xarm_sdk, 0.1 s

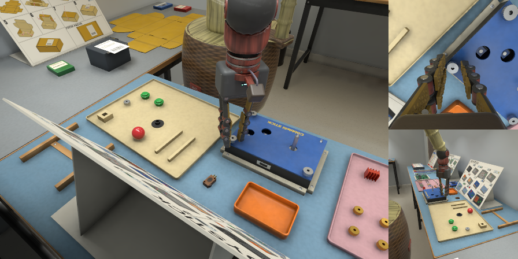R 408 351 63, 1 0 -100, -85 53 -1, 25. Camera 764 599 457, -51 -55 -66, -72 69 -1
arm.set_servo_cartesian([408.3, 351.0, 63.0, -179.6, 0.1, -122.1])
arm.set_gripper_position(163)

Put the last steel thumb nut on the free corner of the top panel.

arm.set_servo_cartesian([409.7, 348.7, 71.9, -179.7, 0.5, -120.6])
